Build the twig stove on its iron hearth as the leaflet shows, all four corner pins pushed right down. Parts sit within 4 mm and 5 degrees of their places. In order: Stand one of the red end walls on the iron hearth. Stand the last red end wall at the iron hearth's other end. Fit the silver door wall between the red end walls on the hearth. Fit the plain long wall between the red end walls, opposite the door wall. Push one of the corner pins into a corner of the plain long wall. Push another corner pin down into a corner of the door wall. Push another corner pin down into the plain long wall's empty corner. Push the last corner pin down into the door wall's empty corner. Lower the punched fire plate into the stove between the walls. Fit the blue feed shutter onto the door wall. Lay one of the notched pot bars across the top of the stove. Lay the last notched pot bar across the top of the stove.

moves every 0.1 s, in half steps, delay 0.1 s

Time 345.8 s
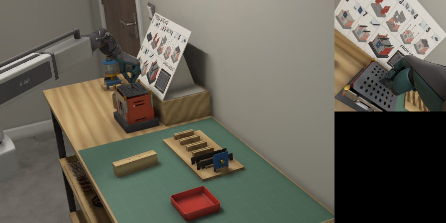C523 R444693790500600500593500536000t515541621i523553621m505553622r492528564l483531556e407643754

R501516499t501517492i498490496m500492496r499501498
R501520499
R501532499
R503544500
R501554499
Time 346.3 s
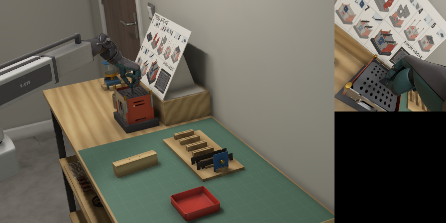C523 R443700790500600500593500536000t515541621i524553621m506554622r492529564l483531556e407651755

R501556499
R503552497
R503544500
R501532499
R501518499
